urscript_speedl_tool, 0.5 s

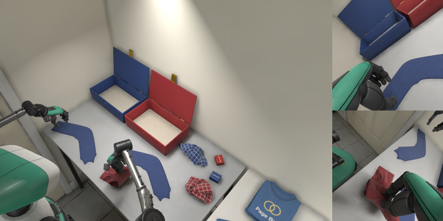R -235 1110 645, 25 95 -16, -81 30 51, 2, tips 15 36 125, 20 54 126, 5 52 126, -13 48 122, -28 49 110. L -597 1091 943, 0 100 0, -63 0 -78, 36, tips 15 -22 125, 21 -72 125, 4 -73 125, -12 -73 122, -28 -75 109. Base. Camera 1205, -1 73 69, 100 1 0

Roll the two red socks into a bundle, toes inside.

speedl(in_tool([0.010, 0.053, -0.012, 0.28, -0.04, -0.13]), a=5) # right
rq_move(255) # right
set_thumb([0.000, 0.000, 0.000]) # right
set_index([0.000, 0.000, 0.000]) # right
set_middle([0.000, 0.000, 0.000]) # right
set_ring([0.000, 0.000, 0.000]) # right
set_little([0.000, 0.000, 0.000]) # right
speedl(in_tool([0.000, 0.000, 0.000, 0.00, 0.00, 0.00]), a=5) # left
rq_move(159) # left
set_thumb([0.000, 0.000, 0.000]) # left
set_index([0.000, 0.000, 0.000]) # left
set_middle([0.000, 0.000, 0.000]) # left
set_ring([0.000, 0.000, 0.000]) # left
set_little([0.000, 0.000, 0.000]) # left
set_base([0.000, 0.000, 0.000])
